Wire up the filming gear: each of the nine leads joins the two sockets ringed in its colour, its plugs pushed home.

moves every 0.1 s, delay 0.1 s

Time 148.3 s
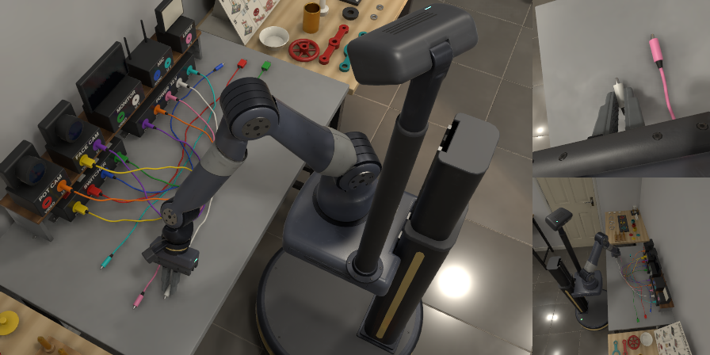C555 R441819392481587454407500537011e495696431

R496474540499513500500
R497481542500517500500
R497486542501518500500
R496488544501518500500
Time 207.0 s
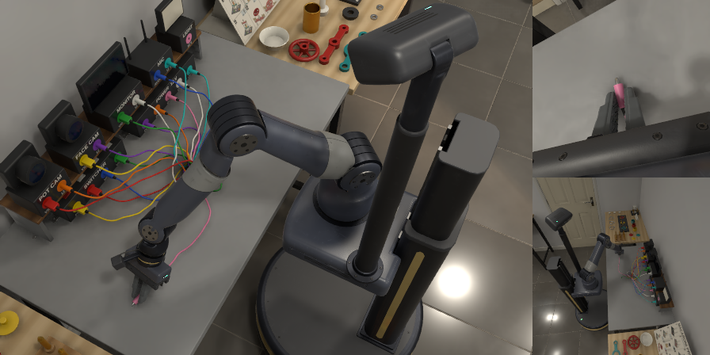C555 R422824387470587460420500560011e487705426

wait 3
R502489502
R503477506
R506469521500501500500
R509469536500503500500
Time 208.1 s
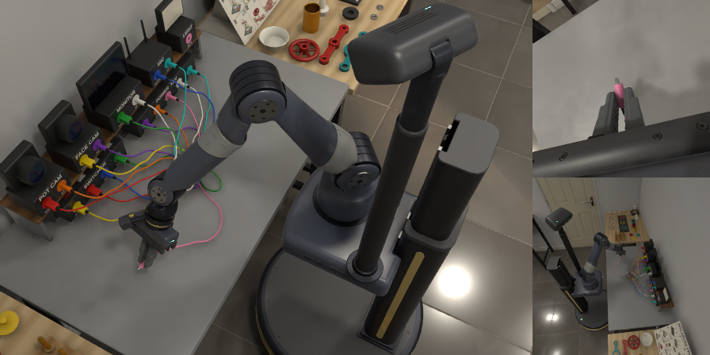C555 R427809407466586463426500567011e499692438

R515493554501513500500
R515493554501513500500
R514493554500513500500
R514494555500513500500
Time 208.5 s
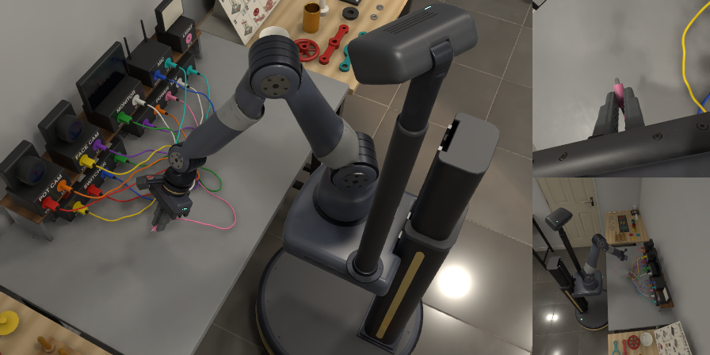C555 R433805427460586469439500579011e506686448

R514494555501513500500
R515494554501513500500
R515494555500513499500
R514493555500513499500
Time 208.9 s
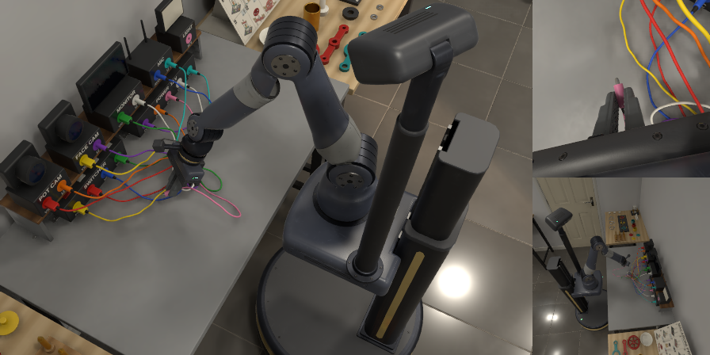C555 R439802454454586478458500591011e514683457

R514493554501513500500
R513494554501513500500
R513494555500513500500
R513494556500513500500
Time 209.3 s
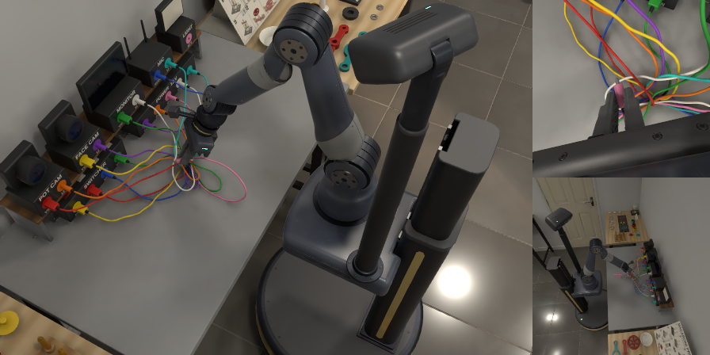C555 R445800475452586487474500596011e519681464

R513493555501513500500
R512493554501513500500
R512494555500513500500
R511494556500513500500
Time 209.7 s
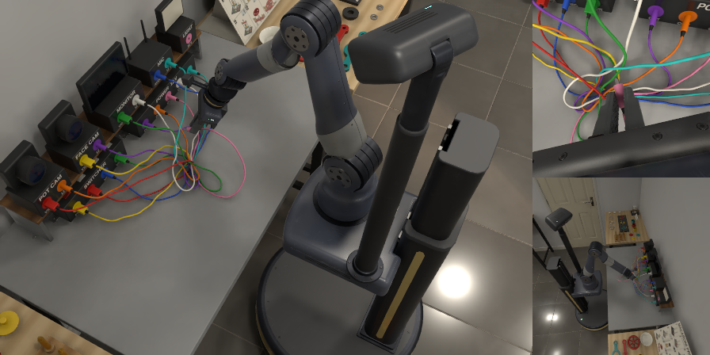C555 R450797500450586496493500600011e523681471

R511494555501513500500
R510494555501513500500
R509493555500514500500
R509493556500514500500
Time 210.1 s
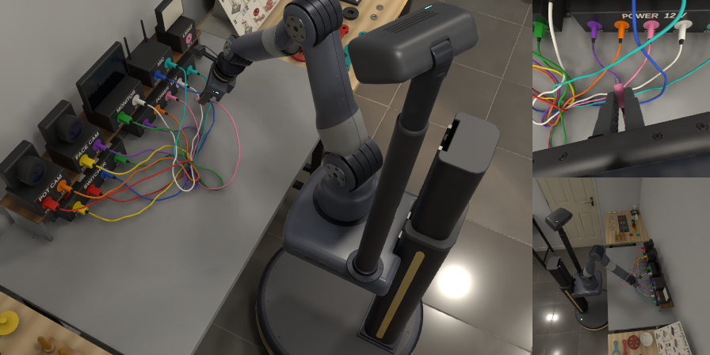C555 R456794527450586507515500599011e525683479

R508494556501513500500
R505494556501513500500
R501493556501512500500
R497494555500510500500
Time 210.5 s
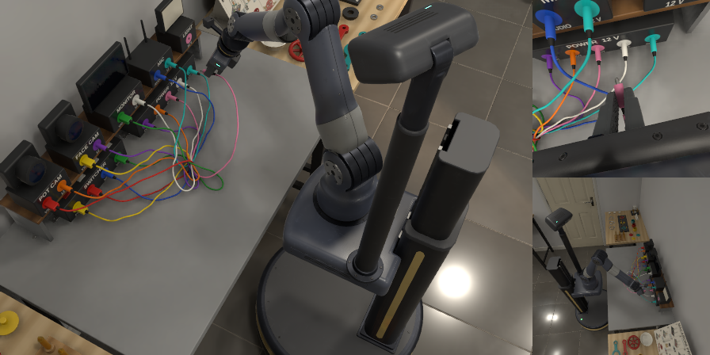C555 R459791552453587517535500594011e524687488

R490495549500507500500
R482496542501505500500
R480497528
R482499515
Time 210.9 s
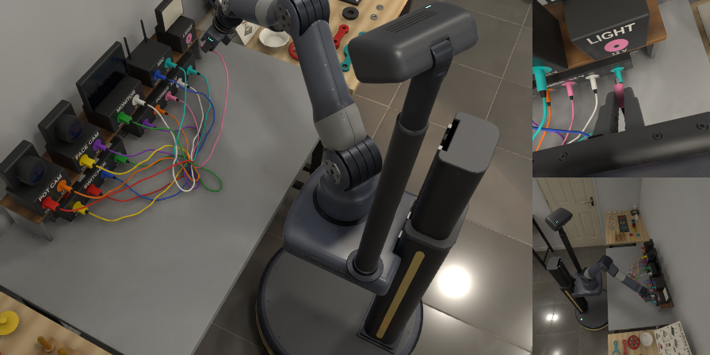C555 R455789574456587522546500589011e520696499

R490499505
R497499501
hold
hold
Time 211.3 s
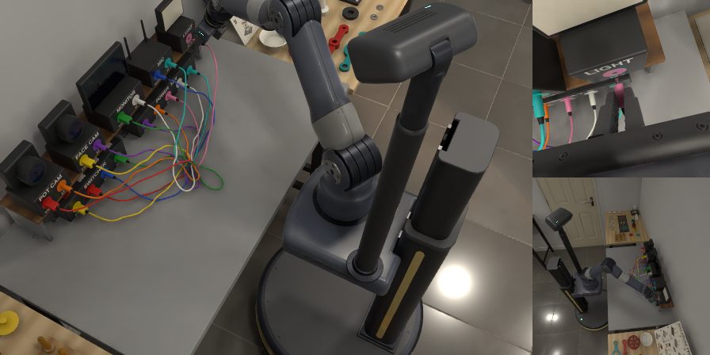C555 R450789578456587523546500589011e517699502

hold
hold
R501499498
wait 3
R499498500
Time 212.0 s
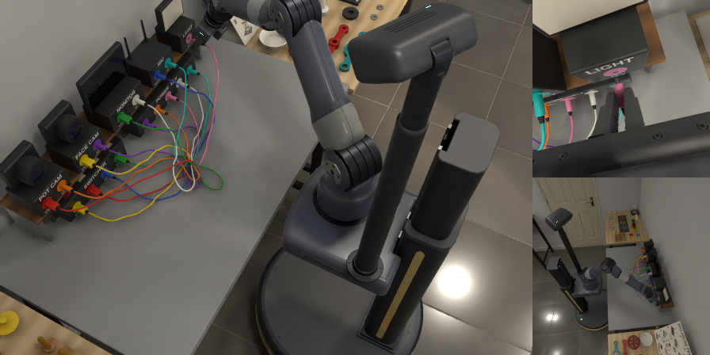C555 R450789578456587523546500589011e517699502

R498498502
R495499503
R493499503
R493499503
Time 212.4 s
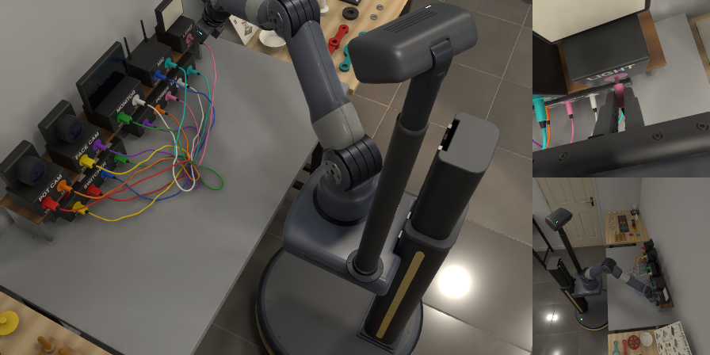C555 R449789579456587523546500589011e516700502

R492498504
R490498505
R488497506
hold
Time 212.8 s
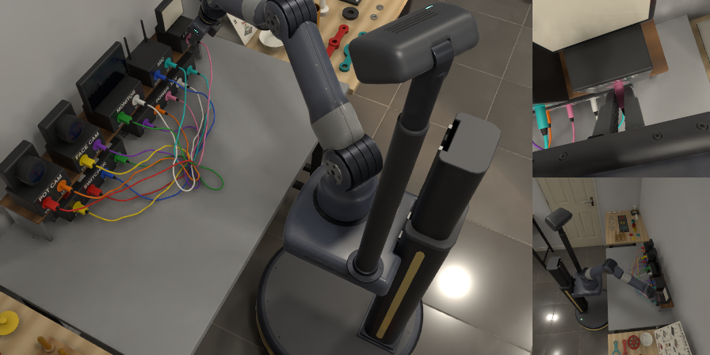C555 R446789580457588522546500589011e514702503

R492497504
R497498502502500503500
R501499499
R502499499
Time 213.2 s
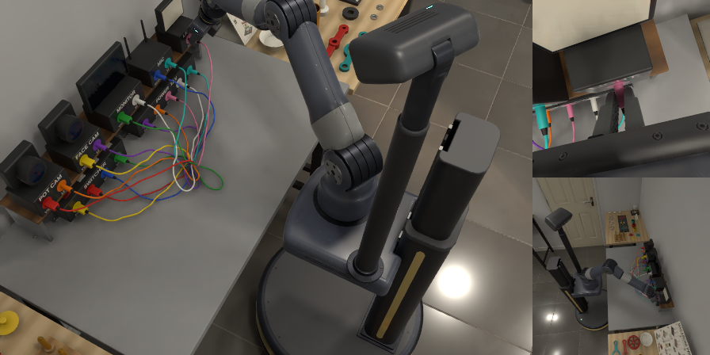C555 R446789580457587522546500589011e514702504

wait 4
R502499499
hold
hold
R502499498500500500510
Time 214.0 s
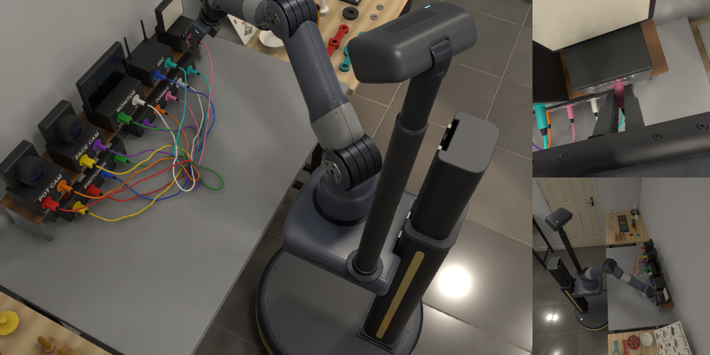C555 R446789580455586523546500589011e515701503

hold
hold
R501499500
hold
hold
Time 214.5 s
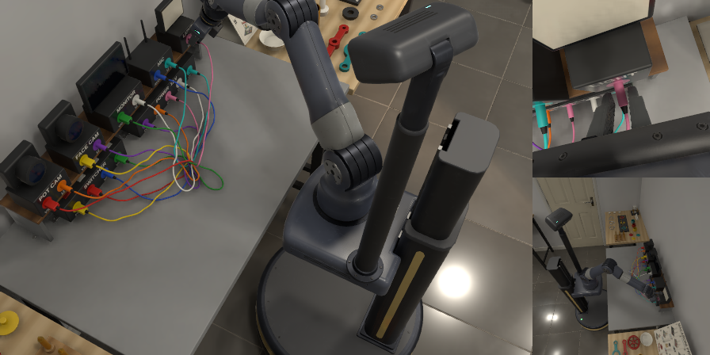C555 R447789580455586523546500589021e515701503

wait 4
R500499500
hold
hold
hold
R504493497
R509485495
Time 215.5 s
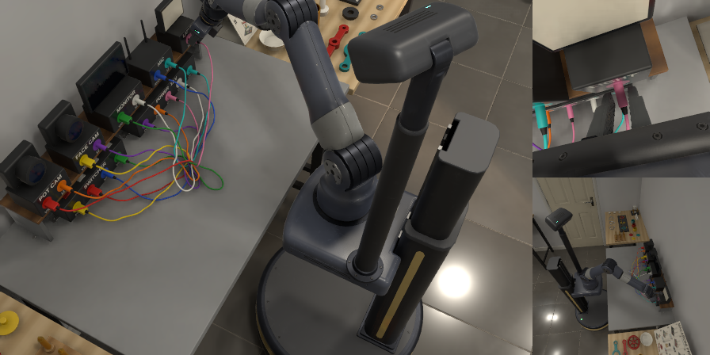C555 R446789580455587523546500589021e515701503

R516476492
R522473488500500500529
R529474485
R533477483
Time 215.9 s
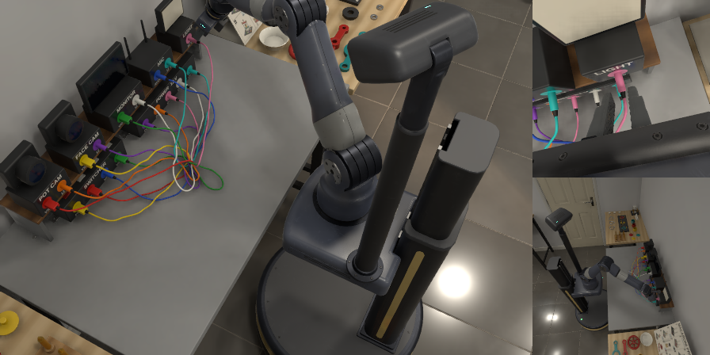C555 R451782577455586523546500589021e520695498

R535481482
R535484481
R530488485
R521492489
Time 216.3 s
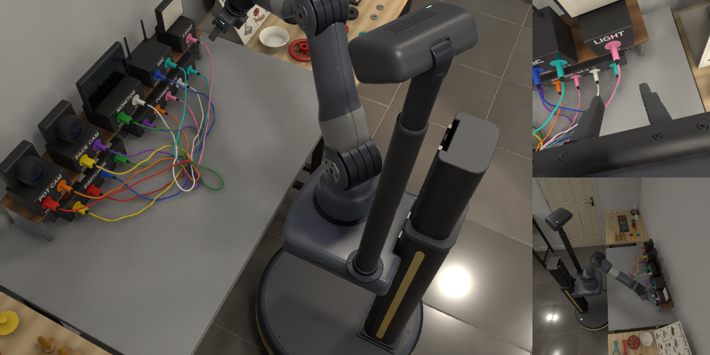C555 R467772569455586523546500589050e530685488

R511496494
hold
hold
hold
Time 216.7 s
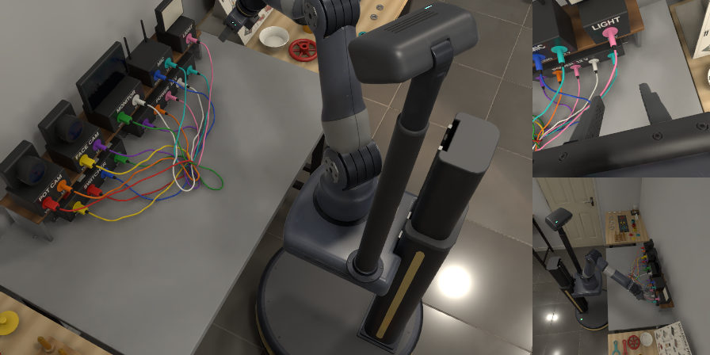C555 R473770566455586523546500589050e534683484

hold
hold
hold
hold
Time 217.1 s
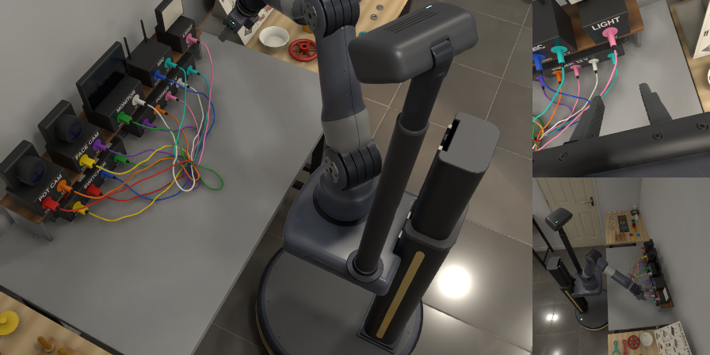C555 R473770566455586523546500589050e534683484

hold
hold
hold
hold
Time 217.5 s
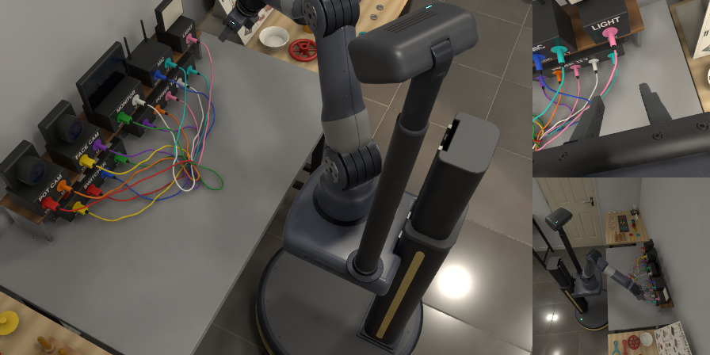C555 R473770566455586523546500589050e534683484

done
